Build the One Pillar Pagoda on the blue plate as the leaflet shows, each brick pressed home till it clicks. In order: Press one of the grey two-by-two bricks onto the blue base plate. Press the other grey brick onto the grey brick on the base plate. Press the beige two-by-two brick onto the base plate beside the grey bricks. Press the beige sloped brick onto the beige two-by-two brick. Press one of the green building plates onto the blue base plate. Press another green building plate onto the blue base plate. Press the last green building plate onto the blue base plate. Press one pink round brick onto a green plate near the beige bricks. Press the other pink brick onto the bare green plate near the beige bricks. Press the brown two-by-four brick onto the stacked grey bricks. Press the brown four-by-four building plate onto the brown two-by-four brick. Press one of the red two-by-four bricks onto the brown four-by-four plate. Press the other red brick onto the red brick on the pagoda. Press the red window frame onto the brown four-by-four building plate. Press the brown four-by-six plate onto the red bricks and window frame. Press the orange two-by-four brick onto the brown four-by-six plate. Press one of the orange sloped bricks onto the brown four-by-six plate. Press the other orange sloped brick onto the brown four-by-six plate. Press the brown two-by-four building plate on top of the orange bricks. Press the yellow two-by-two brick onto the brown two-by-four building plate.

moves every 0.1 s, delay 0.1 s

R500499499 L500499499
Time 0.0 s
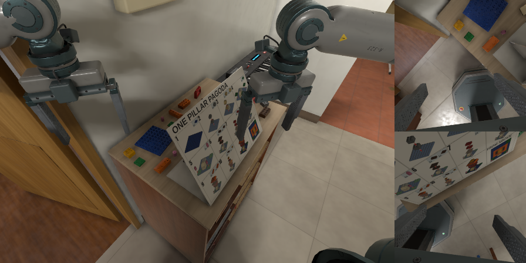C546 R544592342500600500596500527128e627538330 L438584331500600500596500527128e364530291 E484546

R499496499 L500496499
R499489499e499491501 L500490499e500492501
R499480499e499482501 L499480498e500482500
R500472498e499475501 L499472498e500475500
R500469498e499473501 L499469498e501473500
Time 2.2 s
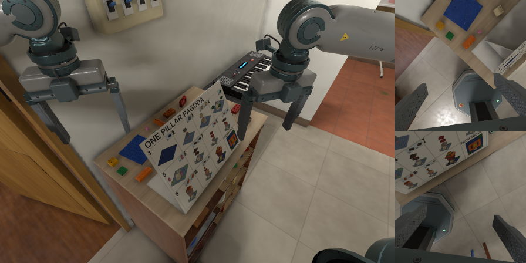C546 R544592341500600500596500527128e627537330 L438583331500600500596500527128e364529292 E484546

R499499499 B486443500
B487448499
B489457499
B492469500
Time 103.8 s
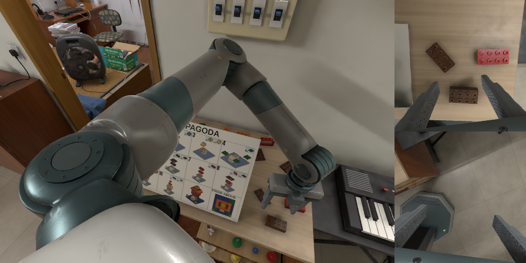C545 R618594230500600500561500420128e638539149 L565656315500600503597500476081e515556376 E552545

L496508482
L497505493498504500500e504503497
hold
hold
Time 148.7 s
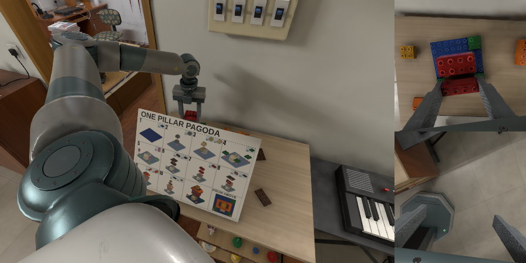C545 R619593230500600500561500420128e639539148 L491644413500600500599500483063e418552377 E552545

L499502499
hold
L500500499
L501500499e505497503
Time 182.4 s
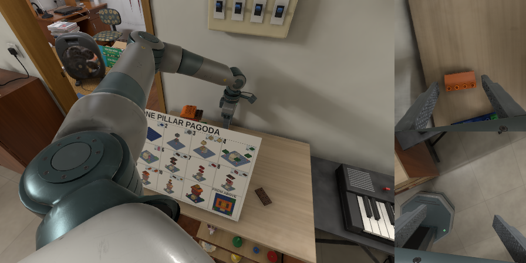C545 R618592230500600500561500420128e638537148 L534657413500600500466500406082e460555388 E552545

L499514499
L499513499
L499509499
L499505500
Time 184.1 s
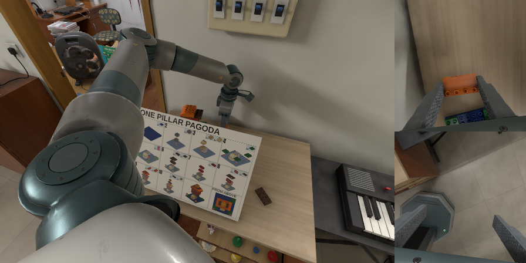C545 R618592230500600500561500420128e638538148 L529652410500600501469501405062e455553387 E552545

L466452492499491500500
L469452505499492500500
L465458516499495501500
L457471523500497501500
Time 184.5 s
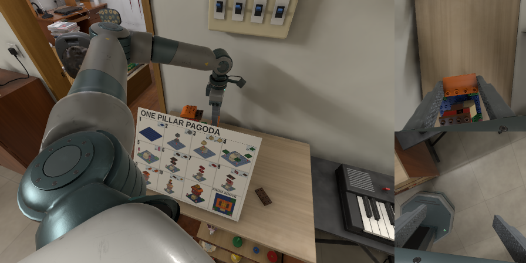C545 R619592230500600500561500420128e639538148 L518636409501600500479500402062e439548385 E552545

L455486523500498501500
L461498518
L474502511500499500500
L486503505
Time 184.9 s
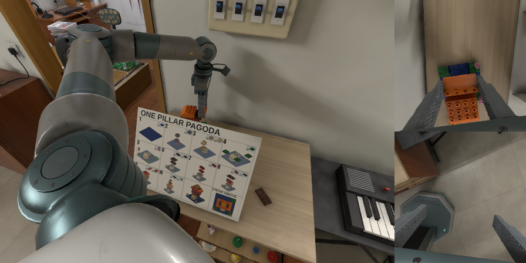C545 R619592230500600500561500420128e639538148 L504631416500600500481500402062e428548381 E552545

hold
hold
hold
hold
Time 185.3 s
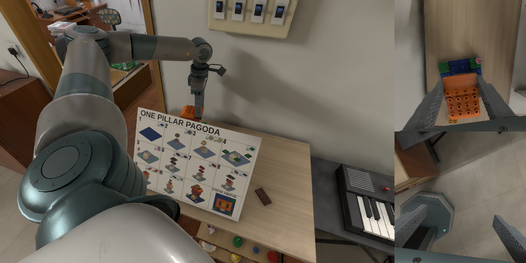C545 R619592230500600500561500420128e638538148 L501632417500600500481500402062e426549380 E552545

hold
L498499499
L497500500
hold
L498500500
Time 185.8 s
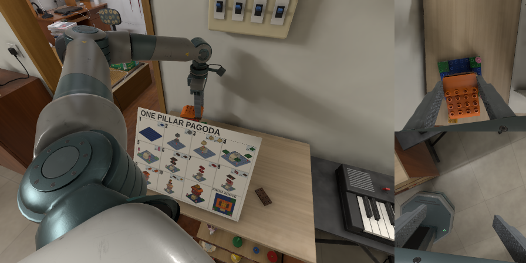C545 R619592230500600500561500420128e638538148 L501632417500600500481500402062e425549380 E552545

L499501499
L499502499
L500502499
L500502499
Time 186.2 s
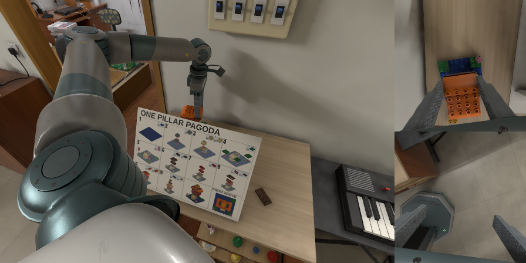C545 R619592230500600500561500420128e638538148 L501633417500600500482500402062e425549380 E552545

L499501499
hold
L499500498
L500500497
L501500498
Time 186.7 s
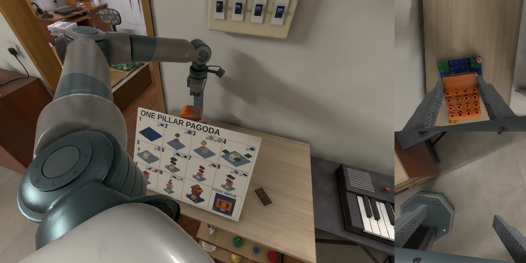C545 R619592230500600500561500420128e638538148 L501634417500600500482500402062e425549380 E552545

L501500500
L499504500
L497508500
L494511500
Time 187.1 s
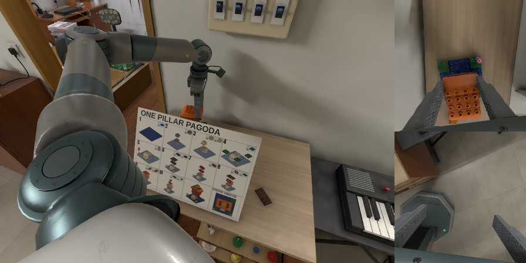C545 R619592230500600500561500420128e639538149 L501634417500600500482500402062e426549380 E552545

L493514500
L493515500499499501500
hold
hold
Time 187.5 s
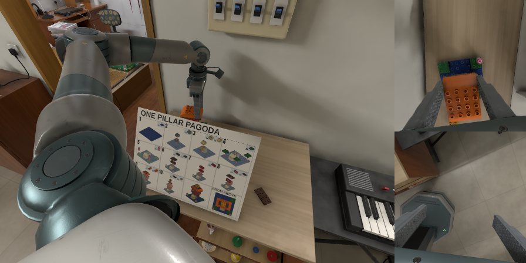C545 R619592230500600500561500420128e638538150 L501635418502600500482500402063e425550381 E552545

hold
L493514500500500502500
L492514500500500503500e505499501
L492515501
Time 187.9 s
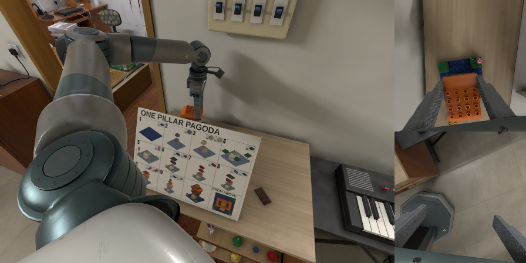C545 R619592230500600500561500420128e638538150 L501635418501600500482500402062e425550381 E552545

hold
hold
hold
L496507500500500501500
L499501499500500500500
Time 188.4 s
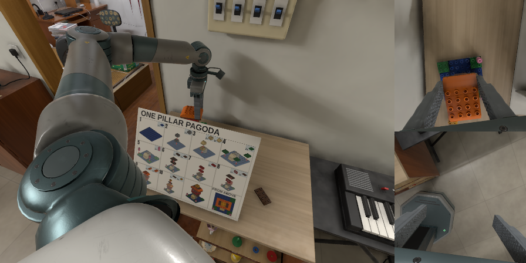C545 R619593230500600500561500420128e638538150 L501635419500600500482500402062e426549382 E552545

L500499499
L500499499500500500510
hold
hold
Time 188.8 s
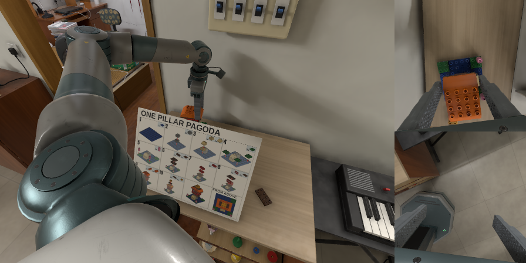C545 R619592230500600500561500420128e639538148 L501635417500600500482500402072e426549380 E552545

hold
L500497498
L501487495500501500500
L504475489500504500500
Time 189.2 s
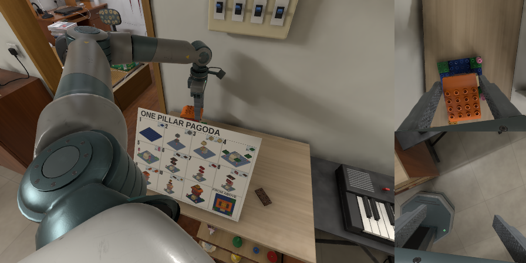C545 R619592230500600500561500420128e638538148 L501635417500600500482500402072e426549380 E552545

L513469473500514499500
L522470457500525499500
L531477445499536498500
L537483441499543498500e518490506
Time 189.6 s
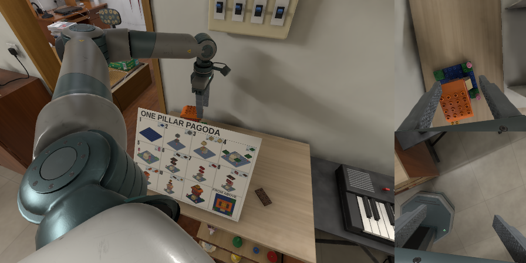C545 R619592230500600500561500420128e639538148 L506625407501600500463500407072e425548380 E552545

L541489440498549498500
L544493442497553498503
L546495445496555498500
L547498448496556499503
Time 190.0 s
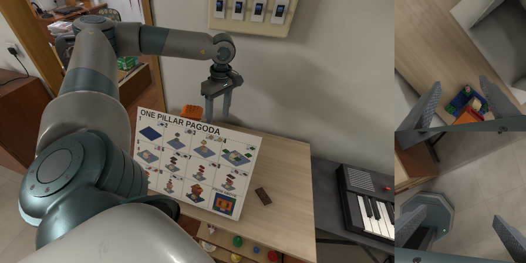C545 R619591230500600500561500420128e638537149 L521620387502600497417500444075e433543383 E552545

L547500451496556499500e557492512
L546502453497556499500e562491509
L545503455497556499500
L543505455497556500503
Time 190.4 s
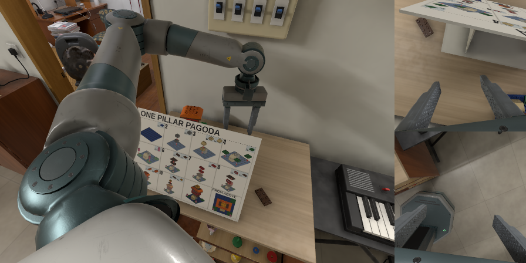C545 R619592230500600500561500421128e638537148 L537622371499600492400500509077e451541387 E552545

L544505454497556501500
L542508451497556501500
L538514447498551501500e572502492
L532522444498544500500
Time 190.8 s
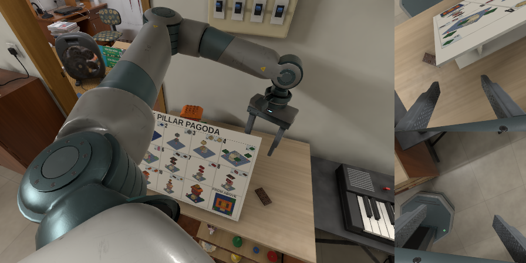C545 R618592230500600500561500420128e638537148 L552624354492599492428500569080e475540387 E552545

L521534447499532500500
L511546453499520500503
L503557466500512499500
L499563478500507499500
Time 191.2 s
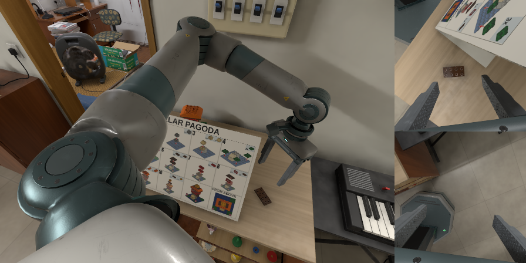C545 R618592230500600500561500420128e638537149 L559636337488599495459500591083e496545384 E552545

L498557489500504499500e515535494
L499545494e509526496
L499526498500501499500
hold
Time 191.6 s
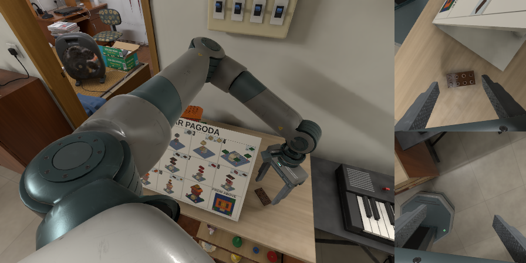C545 R618592230500600500561500420128e638537148 L559656332488599495463500593083e502557381 E552545

L499502500
hold
hold
hold
hold
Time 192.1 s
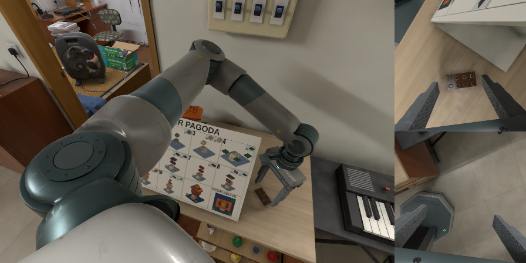C545 R618592230500600500561500420128e638538149 L559657332489599496464500593083e503558381 E552545

L498499501
hold
hold
hold
hold
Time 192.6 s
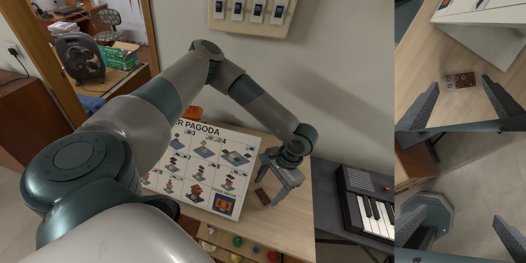C545 R618592230500600500561500420128e638538149 L559657333489599496464500593083e502558381 E552545

L499507500
L499514500
L499519500
L499516500
L499511500
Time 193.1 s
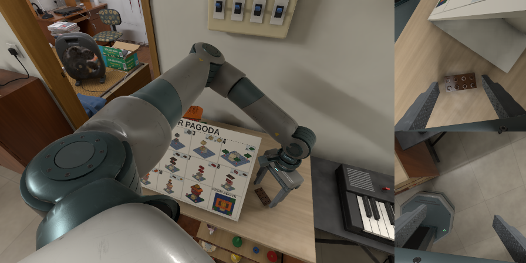C545 R618592230500600500561500420128e638538149 L559661333489599496464500593083e503561381 E552545

L499506500500500500500
hold
L500500500500500500460
L500499500500500500460
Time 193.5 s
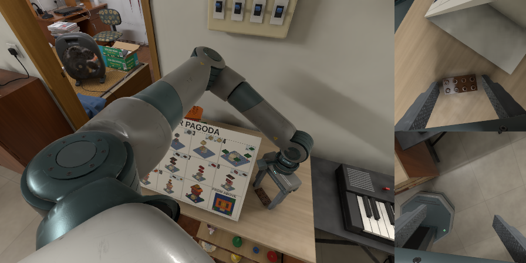C545 R618592230500600500561500420128e638538149 L559664333488599495464500593083e503563381 E552545

L499499499500500500460
L499499499500500500490
L499497500500501500490
L499483502500502500490
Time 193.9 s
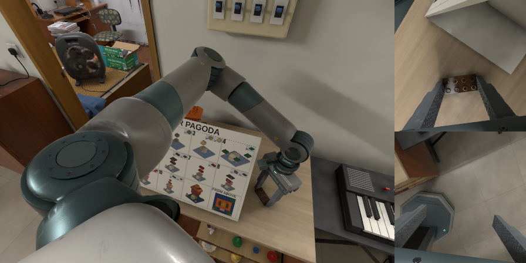C545 R618592230500600500561500420128e638538149 L559664333488599495464500593063e503563381 E552545

L499466504500506500500
L499447511500512500500e493465505
Re501501501 L498437519500519500500e488458506
L497436532500524500500e480458507
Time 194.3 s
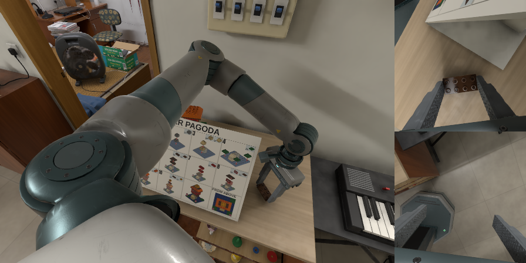C545 R618592230500600500561500420128e638538148 L559655334488599496470500595063e502557382 E552545

L495442543500528500500e474465507
L492453555500531501500e468473508
L487461562500534501500e466478507
L478470565500536501500
